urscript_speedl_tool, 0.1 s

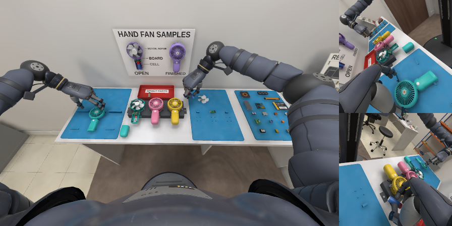R 113 433 407, 4 100 -2, -87 3 -49, 3, tips 18 33 107, 18 57 109, 6 45 62, -10 42 56, -22 42 51. L -391 449 353, 0 100 0, -100 0 1, 88, tips 15 5 124, 23 -99 125, 6 -99 125, -10 -40 66, -21 -39 59. Base. Head -2 55. Camera 523, 0 82 57, 100 0 0

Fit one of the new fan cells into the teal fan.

speedl(in_tool([-0.025, 0.222, -0.011, -0.01, -0.06, 0.42]), a=5) # right
rq_move(255) # right
set_thumb([0.000, 0.000, 0.000]) # right
set_index([0.000, 0.000, 0.000]) # right
set_middle([0.000, 0.000, 0.000]) # right
set_ring([0.000, 0.000, 0.000]) # right
set_little([0.000, 0.000, 0.000]) # right
speedl(in_tool([0.000, 0.000, 0.000, 0.00, 0.00, 0.00]), a=5) # left
rq_move(20) # left
set_thumb([0.000, 0.000, 0.000]) # left
set_index([0.000, 0.000, 0.000]) # left
set_middle([0.000, 0.000, 0.000]) # left
set_ring([0.000, 0.000, 0.000]) # left
set_little([0.000, 0.000, 0.000]) # left
set_base([0.000, 0.000, 0.00])
set_head([0.00, 0.00])
